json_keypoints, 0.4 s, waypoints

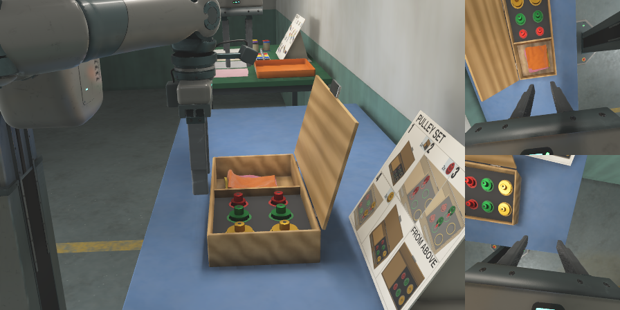R 396 -400 1058, 0 1 -100, 0 -100 -1, 77. L 473 170 1149, 0 0 -100, -100 -1 0, 42. Base. Camera 450 -1211 1379, 0 94 -33, 100 -1 -4
{"right": {"points": [395.9, -401.1, 1178.1, 395.6, -351.8, 1058.5, 396.0, -448.7, 1057.8]}, "left": {"points": [472.9, 169.6, 1268.5, 442.0, 169.6, 1148.5, 504.1, 170.0, 1148.5]}, "base": [0.0, 0.0, 0.000]}

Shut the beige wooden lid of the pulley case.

{"right": {"points": [395.5, -401.1, 1178.3, 395.4, -351.8, 1058.6, 395.7, -448.7, 1057.9]}, "left": {"points": [473.1, 170.2, 1268.6, 441.8, 169.5, 1148.7, 503.8, 169.9, 1148.6]}, "base": [-99.9, -1.0, 0.001]}
